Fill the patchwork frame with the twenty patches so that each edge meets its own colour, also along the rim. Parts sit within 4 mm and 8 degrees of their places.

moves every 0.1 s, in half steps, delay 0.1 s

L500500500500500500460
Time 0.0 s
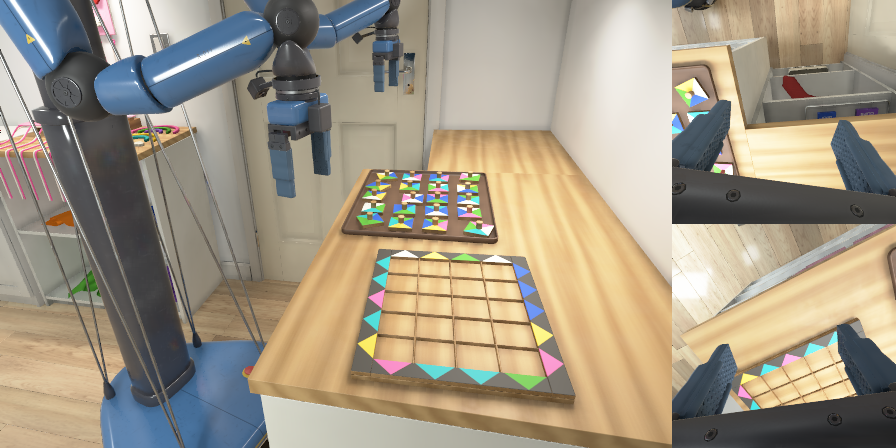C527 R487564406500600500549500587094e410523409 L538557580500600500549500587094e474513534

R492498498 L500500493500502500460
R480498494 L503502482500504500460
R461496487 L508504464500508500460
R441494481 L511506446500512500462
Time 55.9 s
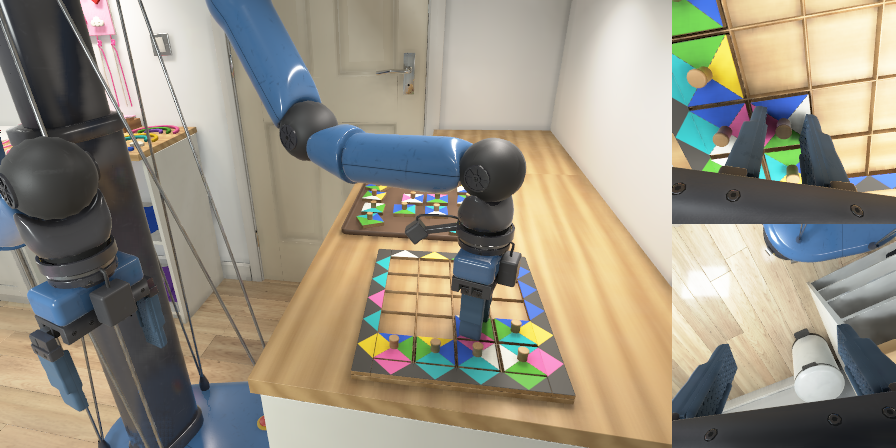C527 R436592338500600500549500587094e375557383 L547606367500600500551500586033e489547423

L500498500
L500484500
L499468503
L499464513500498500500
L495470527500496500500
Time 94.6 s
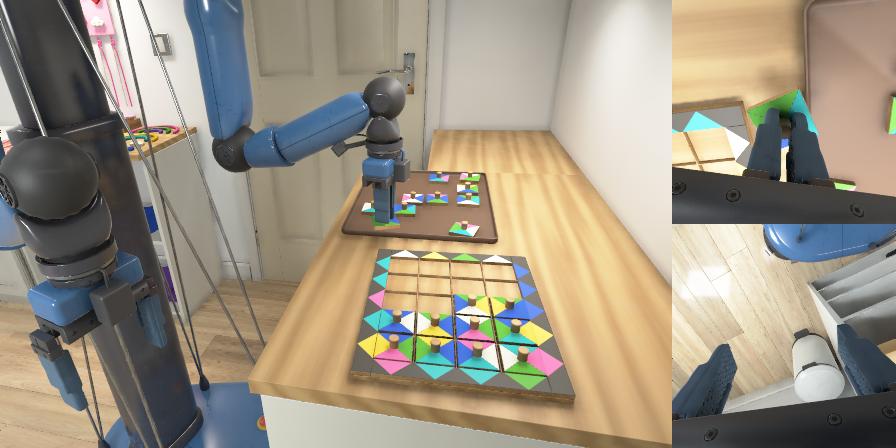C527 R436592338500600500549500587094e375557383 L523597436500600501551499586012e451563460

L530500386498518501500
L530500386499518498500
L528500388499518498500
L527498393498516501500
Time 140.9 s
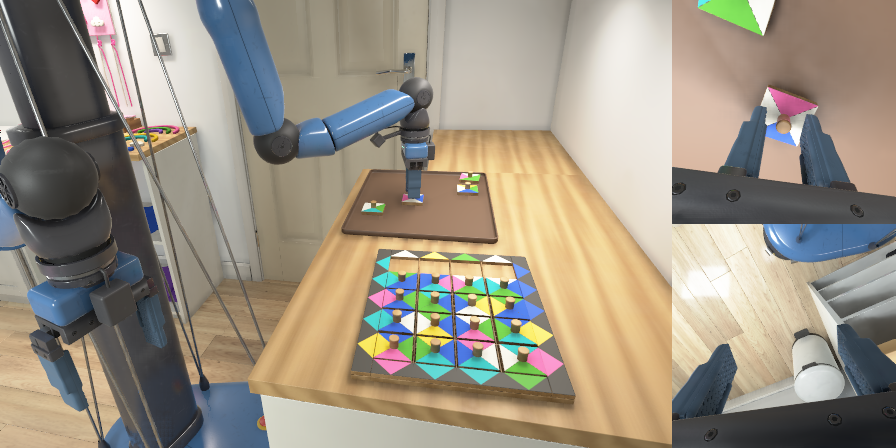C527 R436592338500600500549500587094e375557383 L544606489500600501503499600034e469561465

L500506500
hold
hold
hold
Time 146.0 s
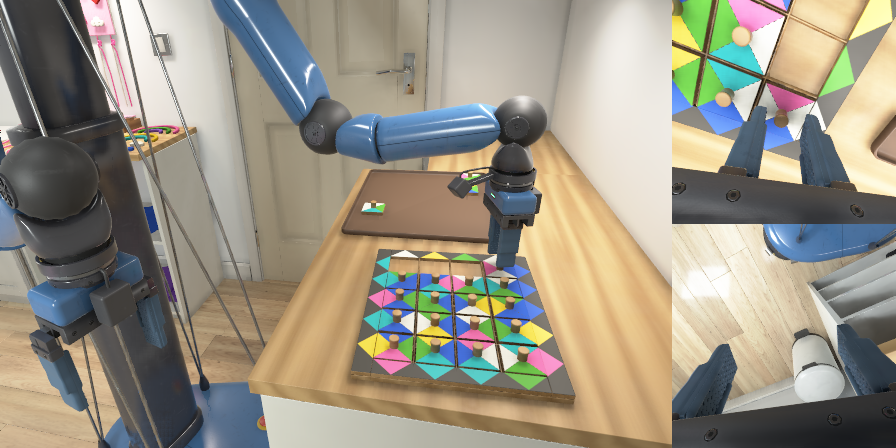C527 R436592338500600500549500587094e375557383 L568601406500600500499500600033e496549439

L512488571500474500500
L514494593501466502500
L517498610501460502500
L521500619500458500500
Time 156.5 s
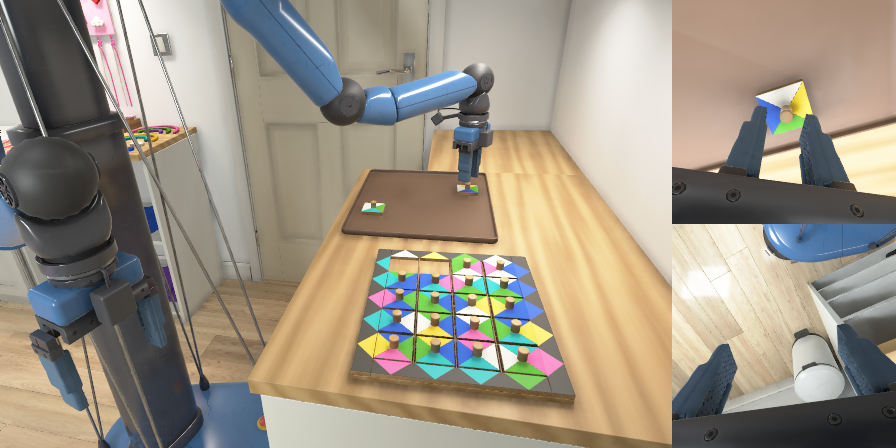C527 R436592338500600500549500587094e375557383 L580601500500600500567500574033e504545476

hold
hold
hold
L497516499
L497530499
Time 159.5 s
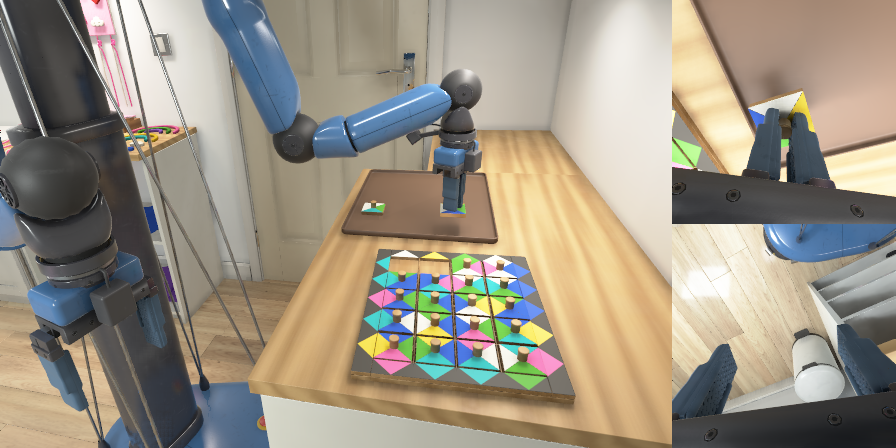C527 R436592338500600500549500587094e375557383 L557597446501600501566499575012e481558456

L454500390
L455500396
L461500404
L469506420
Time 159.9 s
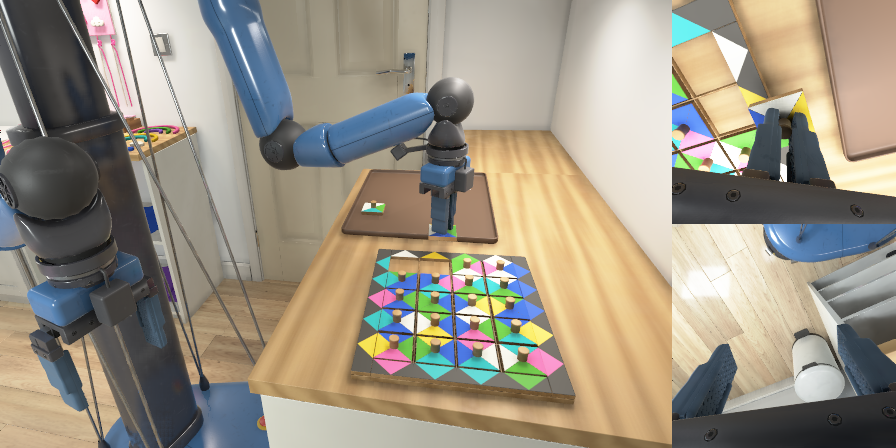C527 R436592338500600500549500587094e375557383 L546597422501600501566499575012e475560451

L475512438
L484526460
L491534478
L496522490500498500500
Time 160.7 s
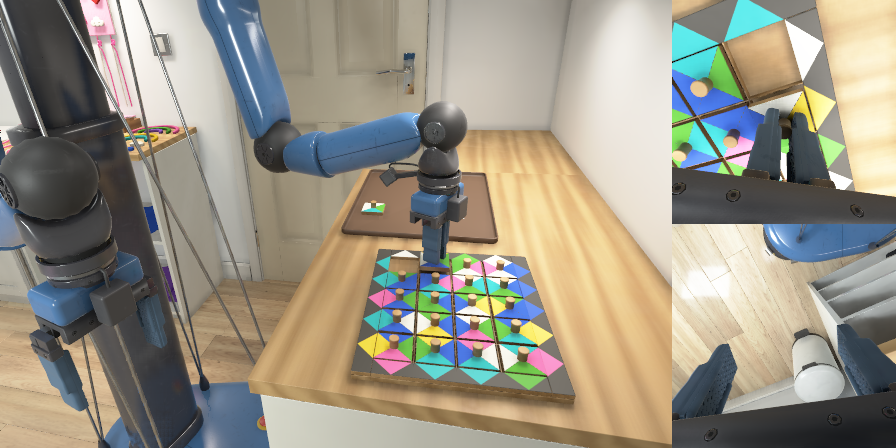C527 R436592338500600500549500587094e375557383 L541603410501600501565499576012e472560448

L502510499
L501508502
L499504503
L499506503
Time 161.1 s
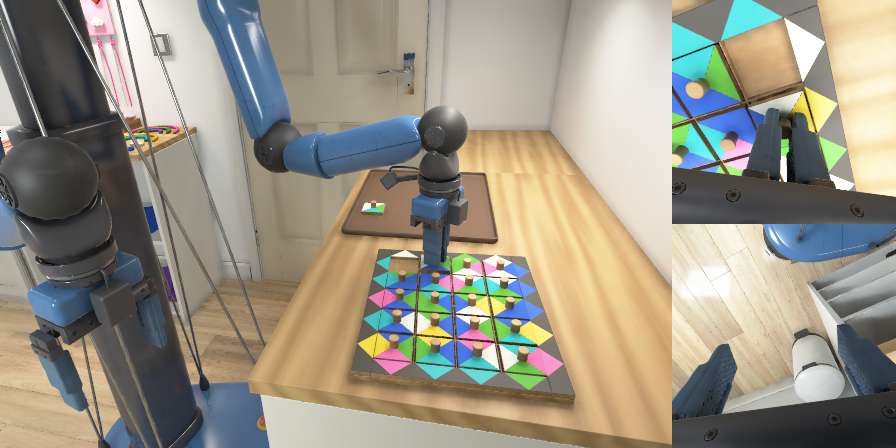C527 R436592338500600500549500587094e375557383 L541605410501600501565499576012e472560448

L500508500
hold
L500502500500500500521
hold
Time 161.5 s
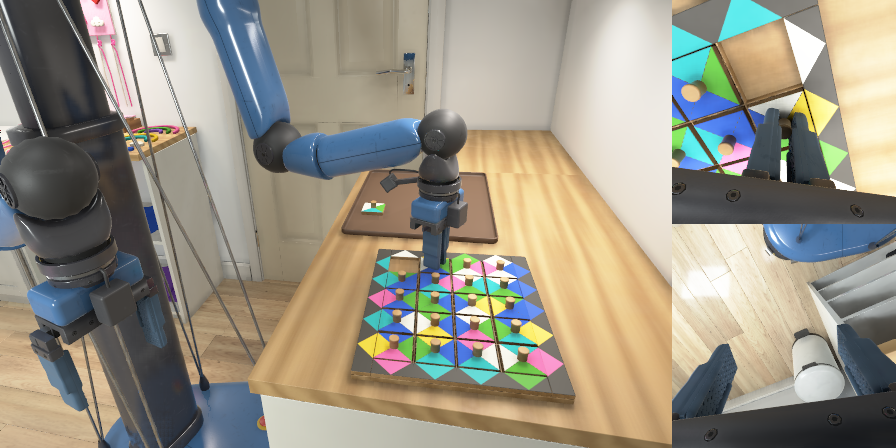C527 R436592338500600500549500587094e375557383 L541606410501600501565499576012e472560448

hold
hold
hold
hold
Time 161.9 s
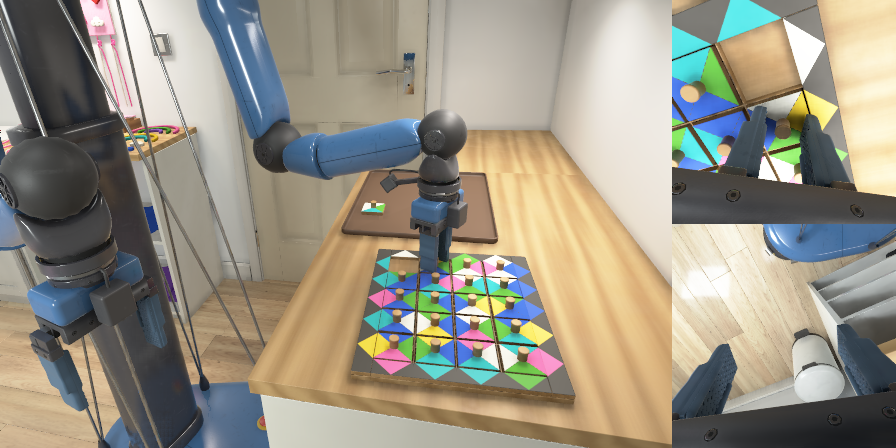C527 R436592338500600500549500587094e375557383 L541606410500600501565499576033e472560448

L500498500
L500484500
L500468500
L498464511500496500500
L492470524500490500500
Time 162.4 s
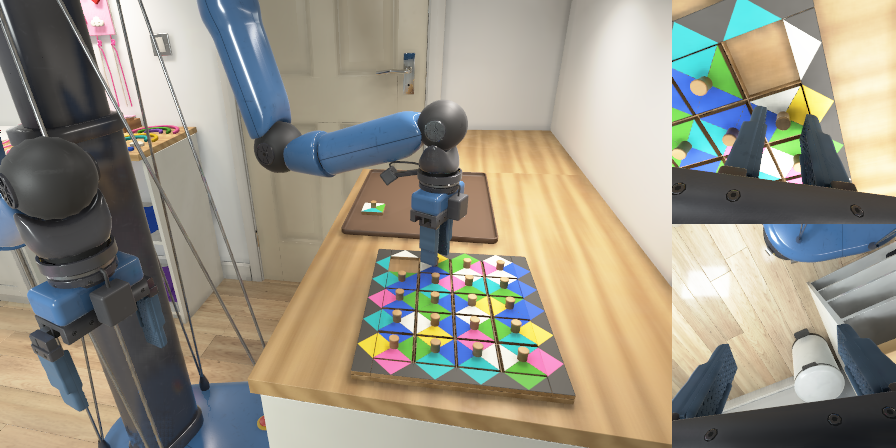C527 R436592338500600500549500587094e375557383 L541602410501600501565499576033e473560448

L484480546500482500500
L480488565500474500500
L472494586500464500500
L467498601500458500500
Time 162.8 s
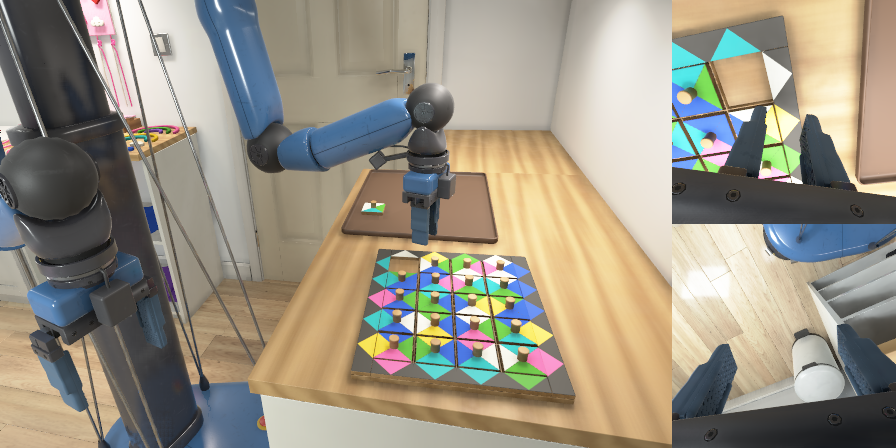C527 R436592338500600500549500587094e375557383 L538598420501600500554499584033e468561452

L462500609500454500500
L461500614501452502500
L462500616501452502500
L463502613502452499500
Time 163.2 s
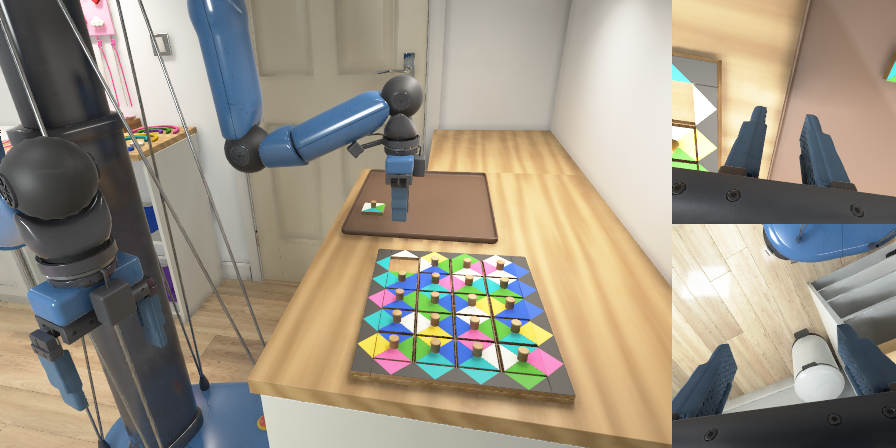C527 R436592338500600500549500587094e375557383 L529598447500600500517500598033e455563458

L464502608503456501500
L469500600501460502500
L474502583500466500500
L478508563503474501500
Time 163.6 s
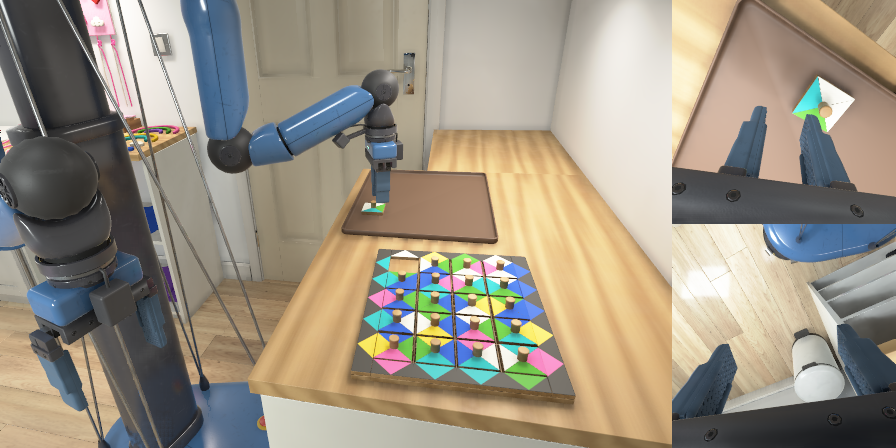C527 R436592338500600500549500587094e375557383 L522598470500600499485501599033e447563458

L488518541503482501500
L494524525502490499500
L498516511
L499504503
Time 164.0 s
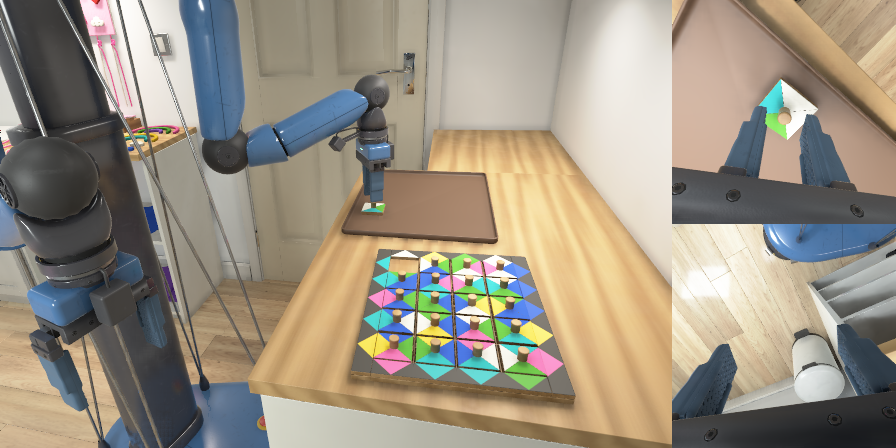C527 R436592338500600500549500587094e375557383 L519602478500600500473500596033e445563457

L500500500501500502500
hold
L500502500
L500514500
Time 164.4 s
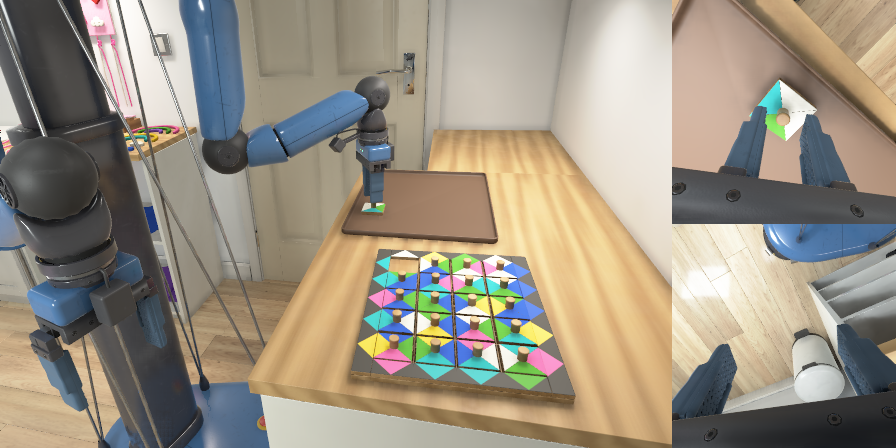C527 R436592338500600500549500587094e375557383 L519602478500600501473499596033e445563457

L500528500
L500526500
L500516500500500500473
hold
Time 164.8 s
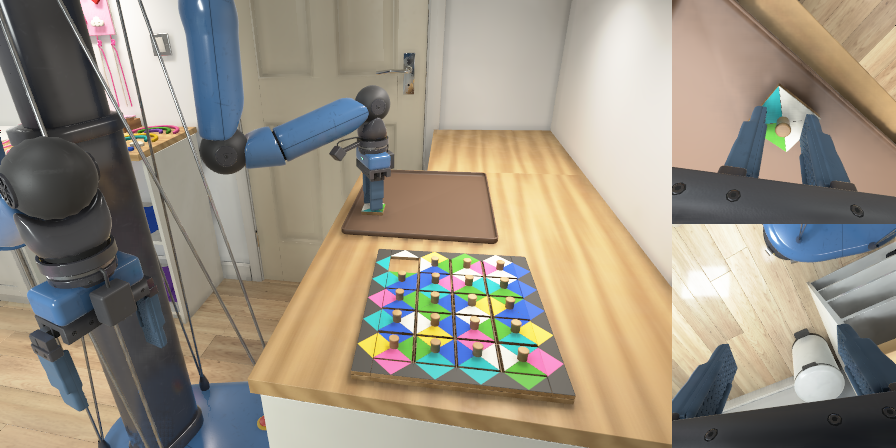C527 R436592338500600500549500587094e375557383 L519607478500600501473499596033e444562457

L500502500
hold
hold
hold
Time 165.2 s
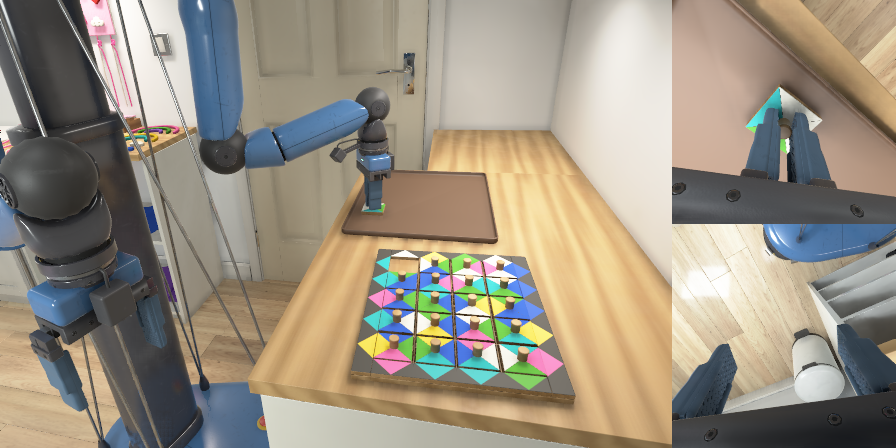C527 R436592338500600500549500587094e375557383 L519607478500600501473499596013e444562457

L500496500
L500480500
L499462498
L502458492500506500500
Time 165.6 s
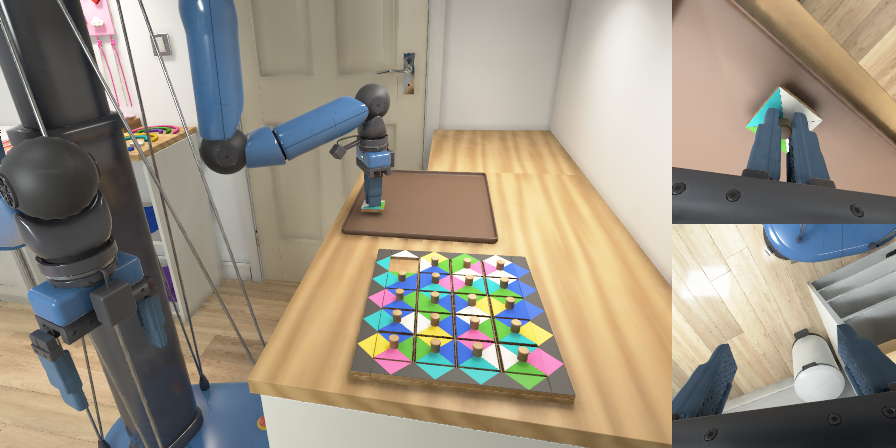C527 R436592338500600500549500587094e375557383 L519604478500600501473499596012e444563457

L504464481500514500500
L505476464500524500500
L507486448500534500500
L508494431498546501500
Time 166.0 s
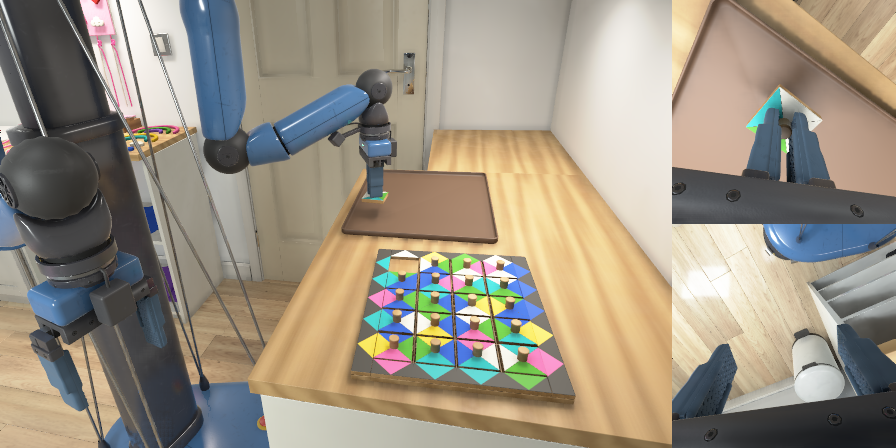C527 R436592338500600500549500587094e375557383 L520597472500600501487499599012e445563458

L510498418497556499500
L513500412499560498500
L514500406500562500500
L514498406498564501500
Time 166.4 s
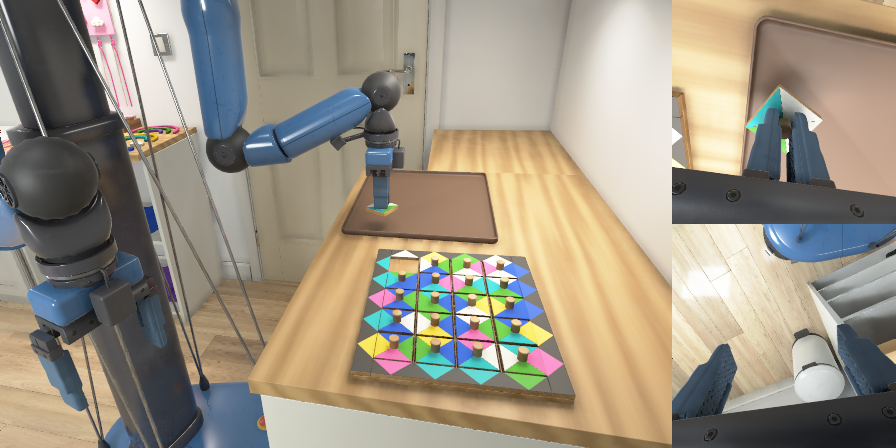C527 R436592338500600500549500587094e375557383 L523597453501600501530498595012e446563459

L514500406498564501500
L514500406497564499500
L514500406497562499500
L513500412498560501500
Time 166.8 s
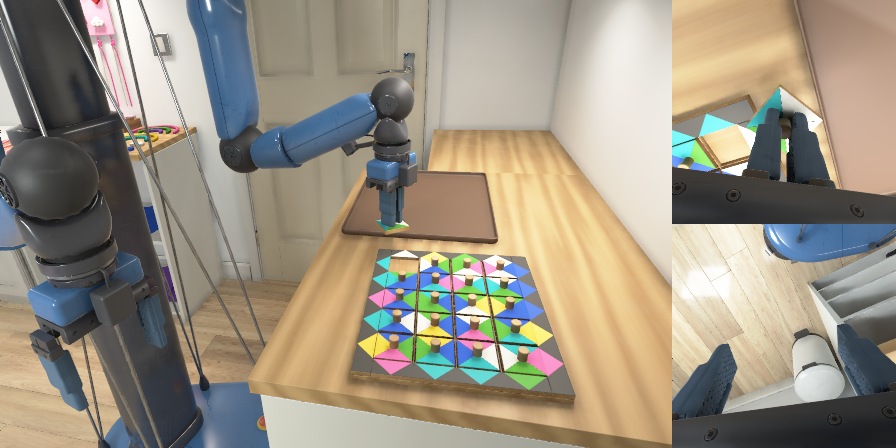C527 R436592338500600500549500587094e375557383 L526597433501600501571499570012e453563459

L513500419498556501500
L509504433498544501500
L506510449499534498500
L504524469499522498500
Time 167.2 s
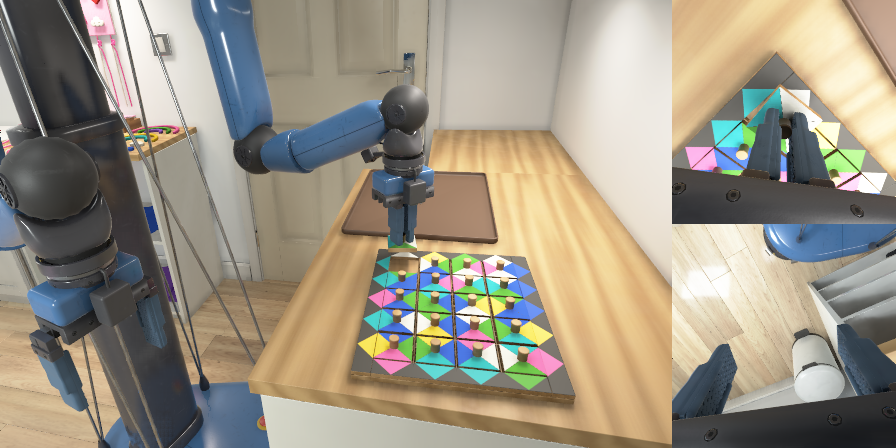C527 R436592338500600500549500587094e375557383 L528598416500600501592500538012e461562454

L503534482500512500500
L502522492
L502506499
L500500500
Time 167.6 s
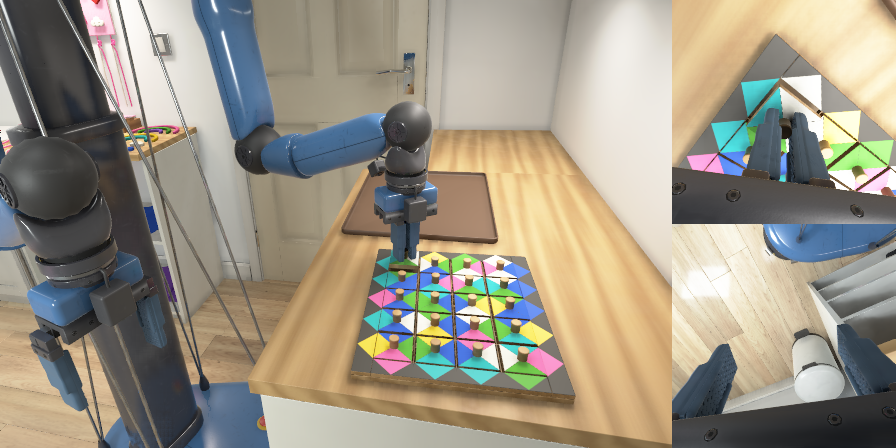C527 R436592338500600500549500587094e375557383 L528603412500600501595499530012e462562453

hold
L500500500
L500506500
L500510500
L498510501
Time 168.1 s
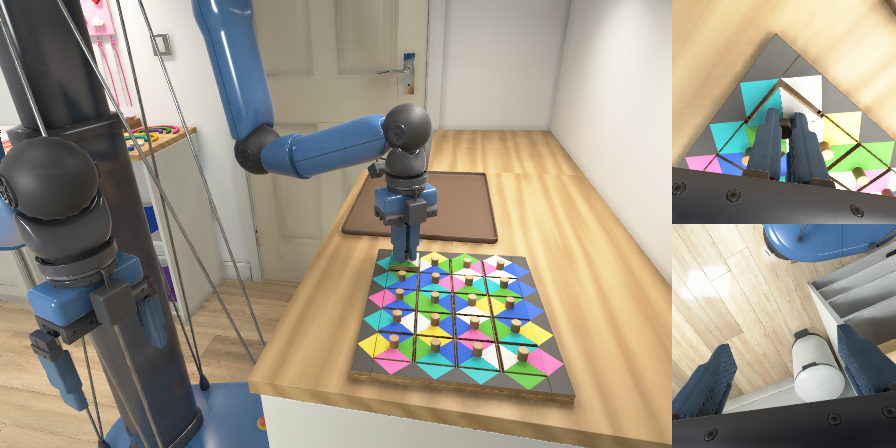C527 R436592338500600500549500587094e375557383 L528604412501600501595499530012e462562453

L498506504
L499504503
L500506500
L500506500
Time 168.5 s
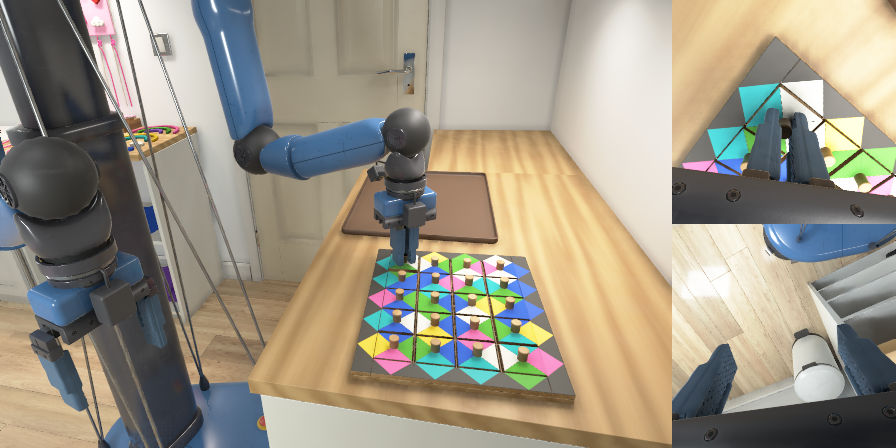C527 R436592338500600500549500587094e375557383 L528606413500600501595499530012e461562454

L500504500500502500521
hold
hold
hold
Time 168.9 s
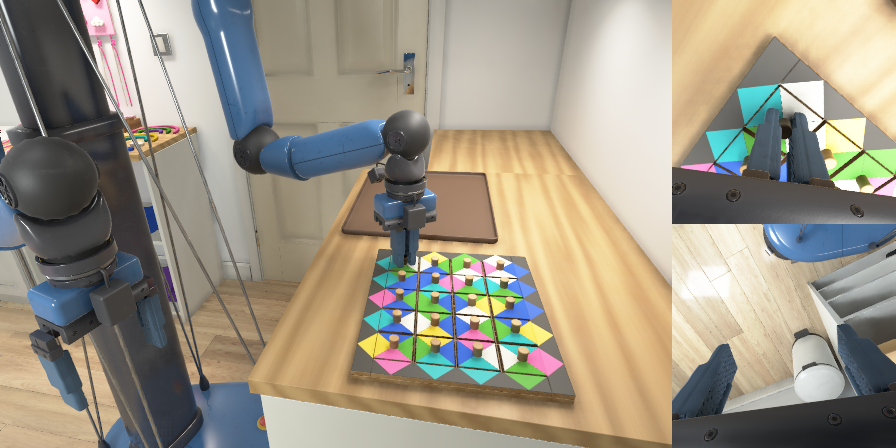C527 R436592338500600500549500587094e375557383 L528606413501600501596499530012e461562454

hold
hold
L498498501
L498484501
L501468502
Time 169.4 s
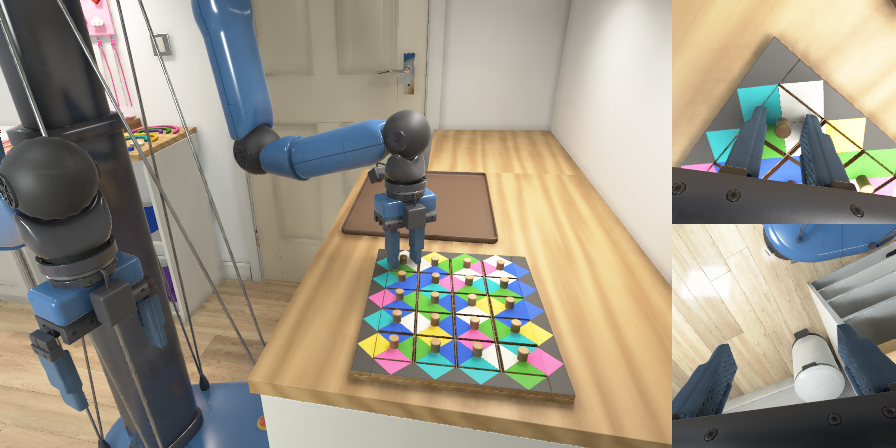C527 R436592338500600500549500587094e375557383 L528606413500600501596499529033e461562454

L502466511
L501470523
L502478544
L505486563500500500540
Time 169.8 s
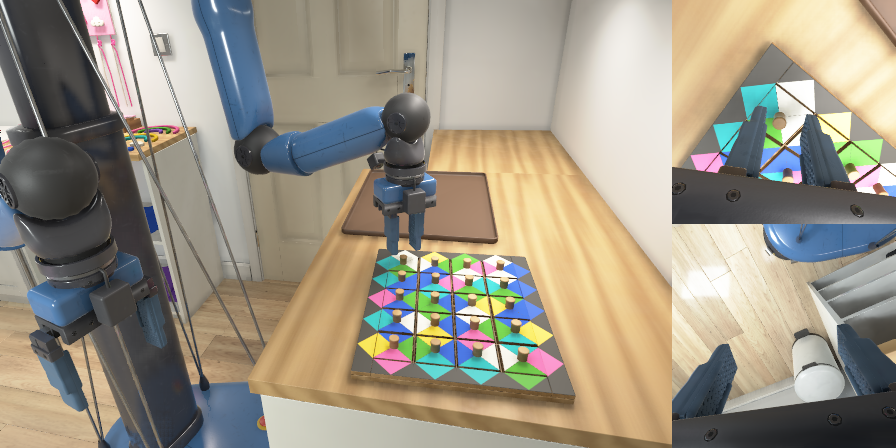C527 R436592338500600500549500587094e375557383 L528599415501600500596499529033e461562454

L507492586500500500540
L507496602500500500540
L507498609500500500540
L507498612500500500540
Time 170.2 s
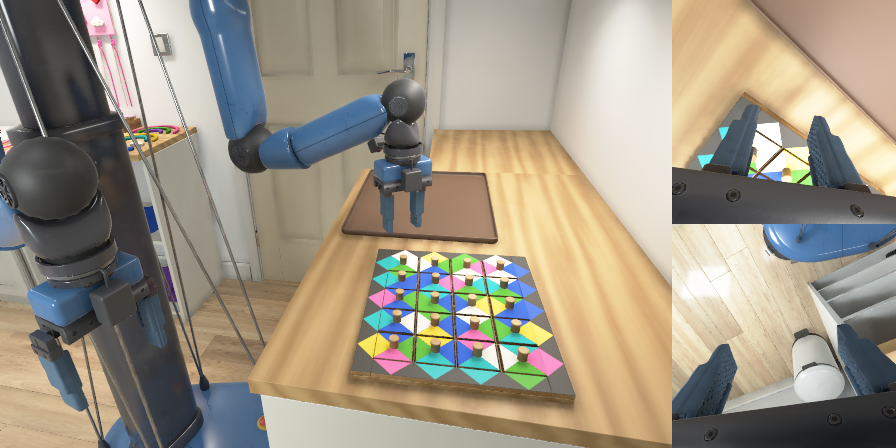C527 R436592338500600500549500587094e375557383 L529597430501600500596499529047e457563457

L506498607
L506498600
L505498582
L505498563
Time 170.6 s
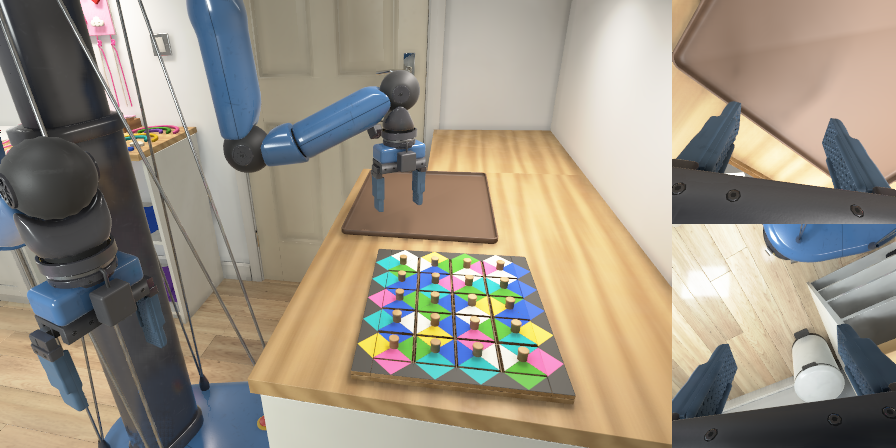C527 R436592338500600500549500587094e375557383 L531597457500600499596500530085e455563459

L504500540
L502500522
L500500512
hold
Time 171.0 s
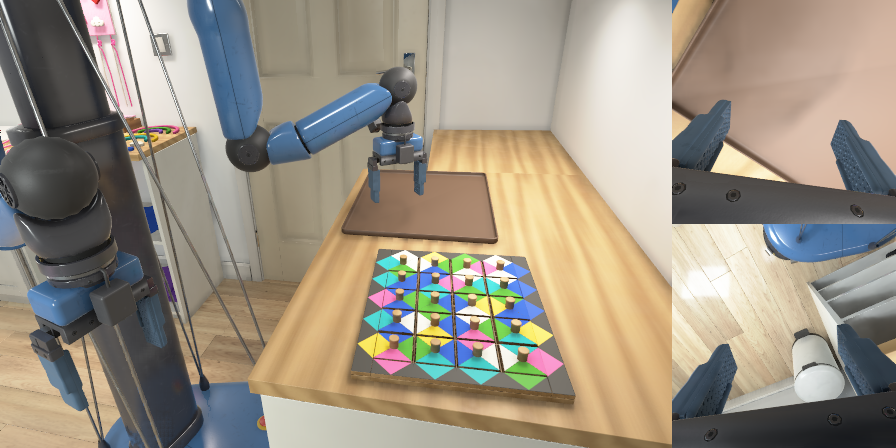C527 R436592338500600500549500587094e375557383 L532597467500600499596500530094e456563459

hold
hold
hold
hold
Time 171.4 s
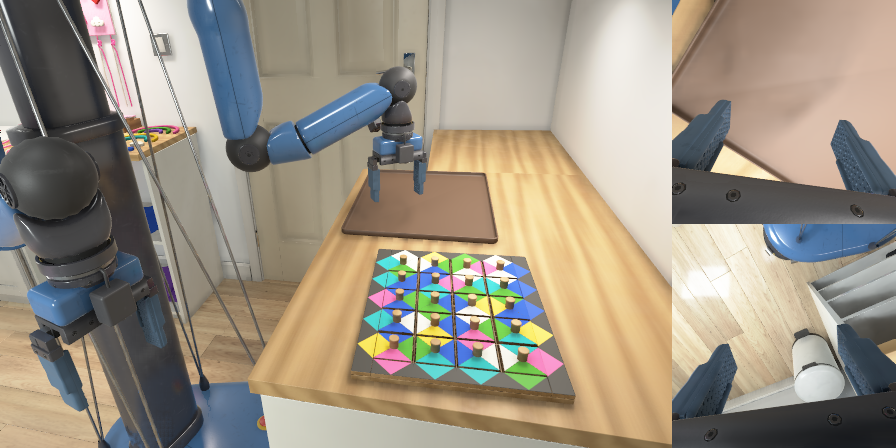C527 R436592338500600500549500587094e375557383 L532597468500600500596500530094e456563459

hold
hold
hold
hold
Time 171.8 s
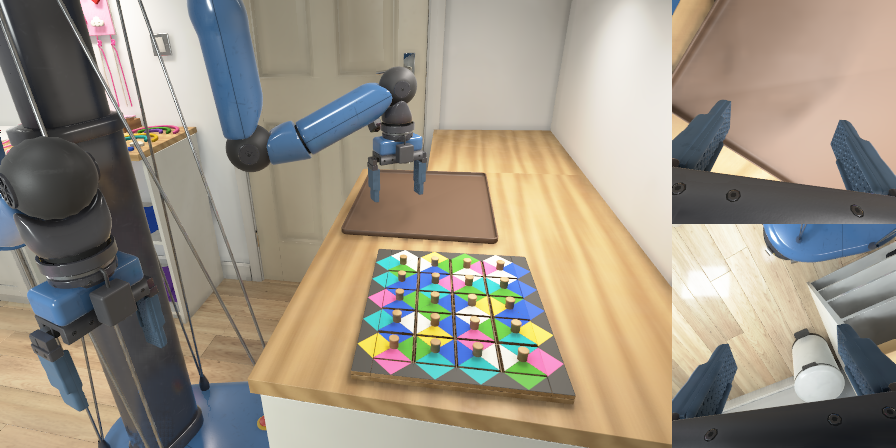C527 R436592338500600500549500587094e375557383 L532597467500600500596500530094e456563459

done
